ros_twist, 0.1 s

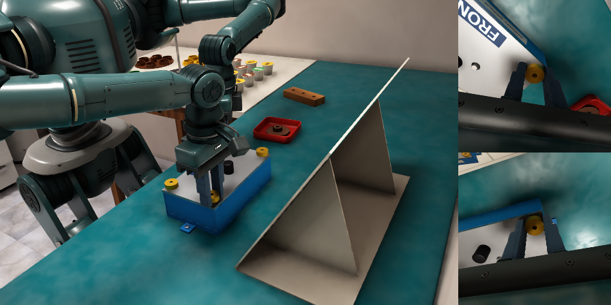R 447 -97 83, -1 1 -100, -5 -100 -1, 26. L 349 95 82, 0 0 -100, -51 86 0, 26. Base. Camera 806 -548 487, -50 72 -49, 84 54 -7

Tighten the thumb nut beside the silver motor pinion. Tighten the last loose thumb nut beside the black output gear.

right_twist: {linear: {x: 0.000, y: 0.000, z: 0.000}, angular: {x: -0.02, y: 0.01, z: -2.12}}
right_gripper: {position: 0.021}
left_twist: {linear: {x: 0.000, y: 0.000, z: 0.000}, angular: {x: 0.00, y: 0.00, z: -2.12}}
left_gripper: {position: 0.022}
cmd_vel: {linear: {x: 0.000, y: 0.000}, angular: {z: 0.00}}
